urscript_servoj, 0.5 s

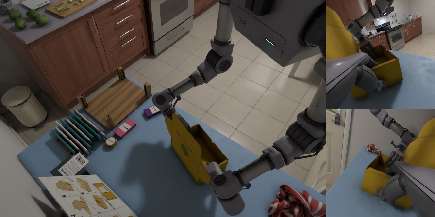R joints -4 -5 79 46 -97 -93, 244 -81 32, -31 24 -92, -5 96 27, 4, tips 13 37 123, 21 56 124, 5 56 124, -12 56 121, -32 65 109. L joints -10 5 85 59 -91 -86, 230 141 34, -28 -29 -91, -12 96 -26, 4, tips 15 -38 124, 21 -57 125, 5 -56 124, -12 -56 122, -31 -62 109. Torso joints 736. Base. Camera 545 431 963, -21 -60 -78, -92 40 -6
servoj([-0.0708, -0.0843, 1.3813, 0.8067, -1.6869, -1.6172]) # right
rq_move(244) # right
set_thumb([0.013, 0.037, 0.123]) # right
set_index([0.021, 0.056, 0.124]) # right
set_middle([0.005, 0.056, 0.124]) # right
set_ring([-0.012, 0.056, 0.121]) # right
set_little([-0.032, 0.065, 0.109]) # right
servoj([-0.1780, 0.0921, 1.4913, 1.0279, -1.5802, -1.5084]) # left
rq_move(244) # left
set_thumb([0.015, -0.038, 0.124]) # left
set_index([0.021, -0.057, 0.125]) # left
set_middle([0.005, -0.056, 0.124]) # left
set_ring([-0.012, -0.056, 0.122]) # left
set_little([-0.031, -0.062, 0.109]) # left
set_torso([0.736])
set_base([0.000, 0.000, 0.0000])

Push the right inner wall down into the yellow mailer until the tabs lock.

servoj([-0.0525, -0.0682, 1.3072, 0.8367, -1.6473, -1.6299]) # right
rq_move(255) # right
set_thumb([0.019, 0.067, 0.108]) # right
set_index([0.020, 0.045, 0.119]) # right
set_middle([0.005, 0.051, 0.121]) # right
set_ring([-0.012, 0.054, 0.120]) # right
set_little([-0.032, 0.065, 0.110]) # right
servoj([-0.1824, 0.0961, 1.4853, 1.0489, -1.5644, -1.5046]) # left
rq_move(255) # left
set_thumb([0.019, -0.067, 0.110]) # left
set_index([0.021, -0.042, 0.118]) # left
set_middle([0.005, -0.050, 0.121]) # left
set_ring([-0.012, -0.050, 0.119]) # left
set_little([-0.033, -0.060, 0.109]) # left
set_torso([0.735])
